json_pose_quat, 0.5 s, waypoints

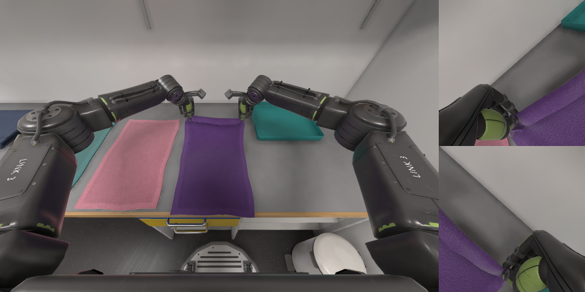R 676 -108 907, -1 1 -100, 99 11 0, 0, tips 17 35 123, 22 49 125, 4 45 124, -13 47 122, -28 49 110. L 675 138 909, 0 -1 -100, -100 9 0, 0, tips 17 -51 122, 21 -63 126, 2 -54 124, -13 -53 122, -28 -55 109. Base. Head 0 49. Camera 109 0 1346, 65 0 -76, 0 -100 0
{"right": {"position": [0.676, -0.108, 0.907], "rotation": [0.006, -0.666, -0.746, -0.002], "gripper": 0.000, "thumb": [0.017, 0.035, 0.123], "index": [0.022, 0.049, 0.125], "middle": [0.004, 0.045, 0.124], "ring": [-0.013, 0.047, 0.122], "little": [-0.028, 0.049, 0.110]}, "left": {"position": [0.675, 0.138, 0.909], "rotation": [0.003, 0.673, -0.740, 0.003], "gripper": 0.000, "thumb": [0.017, -0.051, 0.122], "index": [0.021, -0.063, 0.126], "middle": [0.002, -0.054, 0.124], "ring": [-0.013, -0.053, 0.122], "little": [-0.028, -0.055, 0.109]}, "base": [0.000, 0.000, 0.000], "head": [-0.001, 0.849]}

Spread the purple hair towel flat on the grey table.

{"right": {"position": [0.669, -0.108, 0.913], "rotation": [0.002, -0.666, -0.746, -0.005], "thumb": [0.021, 0.076, 0.100], "index": [0.018, 0.024, 0.111], "middle": [0.006, 0.034, 0.117]}, "left": {"position": [0.668, 0.138, 0.915], "rotation": [0.000, 0.673, -0.740, 0.005], "thumb": [0.021, -0.085, 0.098], "index": [0.019, -0.036, 0.114], "middle": [0.005, -0.043, 0.119], "ring": [-0.013, -0.052, 0.122]}, "base": [0.014, 0.000, 0.000], "head": [0.001, 0.849]}
